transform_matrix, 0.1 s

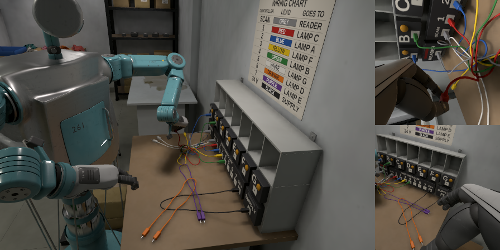R 362 -199 296, -24 46 -85, 82 57 8, 96, tips 15 -12 123, 21 106 124, 4 106 125. L 276 408 137, -52 42 -74, -63 -78 0, 1, tips 15 -36 124, 17 -58 125, 6 -45 62. Base. Camera 683 -536 692, -30 84 -46, 93 36 3
right matrix: -0.523 0.817 -0.241 0.362 0.678 0.570 0.464 -0.199 0.517 0.079 -0.852 0.296; gripper: 0.096; thumb: 0.015 -0.012 0.123; index: 0.021 0.106 0.124; middle: 0.004 0.106 0.125
left matrix: 0.574 -0.628 -0.525 0.276 -0.467 -0.778 0.420 0.408 -0.672 0.004 -0.740 0.137; gripper: 0.001; thumb: 0.015 -0.036 0.124; index: 0.017 -0.058 0.125; middle: 0.006 -0.045 0.062
base: 0.000 0.000 0.000

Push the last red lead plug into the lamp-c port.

right matrix: -0.523 0.818 -0.241 0.362 0.678 0.570 0.464 -0.199 0.517 0.079 -0.852 0.295
left matrix: 0.429 -0.813 -0.393 0.331 -0.603 -0.582 0.545 0.407 -0.672 0.004 -0.740 0.157; gripper: 0.000; thumb: 0.017 -0.051 0.119; index: 0.019 -0.043 0.119
